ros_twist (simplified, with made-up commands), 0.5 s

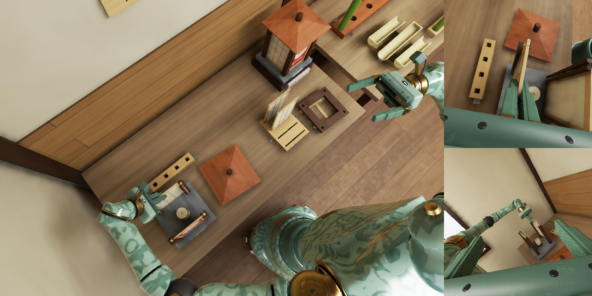R 393 -124 568, 15 99 -7, 92 -17 -35, 110. L 461 500 258, 12 -56 -82, -98 -22 0, 4. Base. Camera 267 365 1215, 26 -13 -96, -44 -90 1

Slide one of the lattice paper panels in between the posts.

right_twist: {linear: {x: 0.000, y: 0.000, z: 0.000}, angular: {x: 0.00, y: 0.00, z: 0.00}}
right_gripper: {position: 0.110}
left_twist: {linear: {x: -0.001, y: 0.000, z: -0.077}, angular: {x: 0.00, y: 0.00, z: 0.00}}
left_gripper: {position: 0.000}
cmd_vel: {linear: {x: 0.000, y: 0.000}, angular: {z: 0.000}}
